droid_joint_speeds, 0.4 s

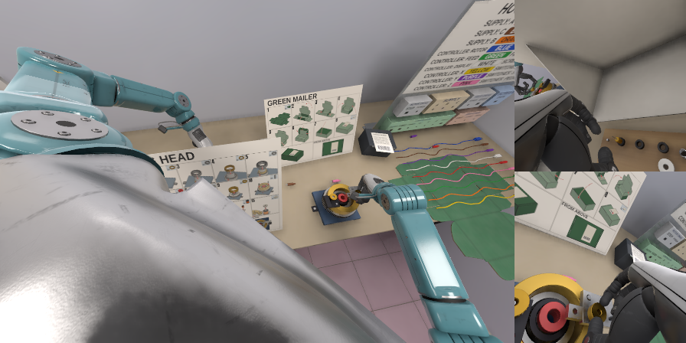R joints 33 15 -46 85 14 -64 30, 517 -79 101, 0 0 -100, 96 27 0, 9, tips 17 30 106, 18 65 107, 7 44 68. L joints 53 81 -91 81 135 -60 -120, 282 461 106, 0 0 -100, 4 100 0, 11, tips 17 -28 107, 18 -66 107, 6 -44 74. Torso joints 433. Base. Head 39 58. Camera 85 44 675, 41 33 -85, 63 -78 0

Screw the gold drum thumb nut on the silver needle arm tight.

[0.40, 0.27, -0.30, -0.39, 1.59, 0.46, -1.91, 0.86, -0.002, -0.019, 0.001, -0.001, 0.018, 0.002, 0.000, 0.000, 0.005, 0.00, 0.00, 0.00, -0.01, 0.00, 0.00, -0.01, 0.88, 0.000, 0.000, 0.000, 0.000, 0.000, 0.000, 0.000, 0.000, 0.000, 0.000, 0.000, 0.000, 0.000, 0.00, 0.00]
